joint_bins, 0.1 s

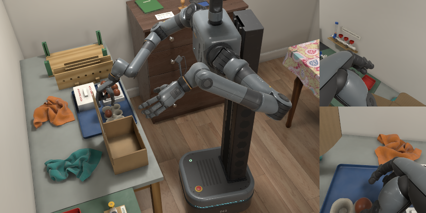R joints 37 42 -58 98 26 -50 88, 626 -55 102, 2 46 -89, 98 -18 -7, 35, tips 17 11 124, 27 81 125, 6 43 75, -13 40 67. L joints -48 63 76 132 -99 60 -95, 418 396 486, 68 -45 -57, -56 -83 -1, 96, tips 17 13 122, 29 -106 123, 6 -107 125, -18 -107 121. Torso joints 765. Base. Camera 496 1480 1456, -8 -73 -68, -98 16 -6

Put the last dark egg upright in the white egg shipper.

128 127 127 126 128 130 126 92 128 128 128 128 128 128 128 128 128 128 128 128 128 128 128 128 128 128 128 255 128 128 128 128 128 128 128 128 128 128 128 128 128 128 128 128
